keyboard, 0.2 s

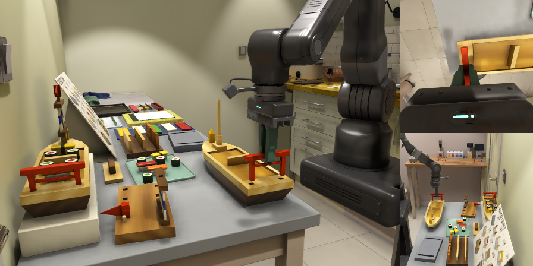R 142 221 660, 0 100 0, -33 0 95, 12. Base. Camera 337, -1 25 97, 100 3 0

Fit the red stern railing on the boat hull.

> f7 x12
